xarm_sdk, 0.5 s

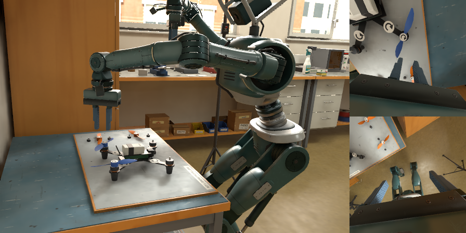R 338 -100 1101, 0 0 -100, 0 -100 0, 110. L 593 214 839, 1 -1 -100, 98 -22 1, 28. Base. Camera 488 1232 1138, -13 -96 -25, -99 12 5
right.set_servo_cartesian([337.6, -100.2, 1101.2, -179.9, 0.0, 0.0])
right.set_gripper_position(850)
left.set_servo_cartesian([593.1, 214.0, 839.5, 179.5, 0.2, 77.4])
left.set_gripper_position(215)
base.move(0.0, 0.0, 0.0)

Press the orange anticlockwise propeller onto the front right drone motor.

right.set_servo_cartesian([337.7, -100.1, 1101.2, -179.9, 0.0, 0.0])
left.set_servo_cartesian([612.6, 111.7, 801.0, 179.3, 0.2, 91.9])
base.move(-0.2, 0.1, 0.0)
